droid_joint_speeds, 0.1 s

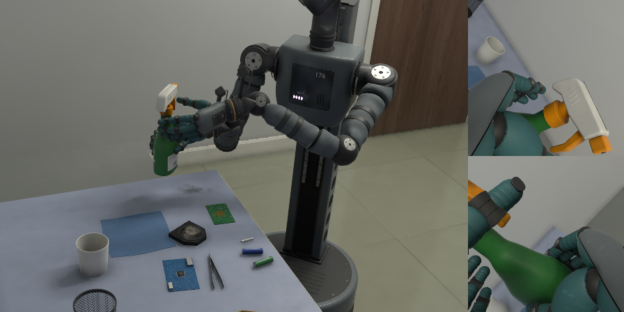R joints 12 14 -13 128 -43 -78 125, 508 -269 274, 98 0 -19, 0 -100 0, 44, tips 14 13 124, 20 72 125, 3 73 125, -13 73 122, -28 87 110. L joints 65 -3 -60 89 -160 46 -50, 494 -257 370, 6 -99 -9, -99 -8 15, 96, tips 15 12 123, 21 -106 124, 4 -106 125, -13 -107 122, -28 -104 102. Torso joints 546. Camera 1826 418 1078, -82 -31 -48, -38 92 6

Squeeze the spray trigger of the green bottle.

[0.00, 0.00, 0.00, 0.00, 0.00, 0.00, 0.00, 0.70, 0.000, 0.000, 0.000, 0.000, 0.000, 0.000, 0.000, 0.000, 0.000, 0.000, 0.000, 0.000, 0.000, 0.000, 0.000, 0.21, -0.15, -0.26, -0.30, -0.09, -0.15, 0.33, 0.00, 0.000, 0.000, 0.000, 0.000, 0.000, 0.000, 0.000, 0.000, 0.000, 0.000, 0.000, 0.000, 0.000, 0.000, 0.000, 0.001]
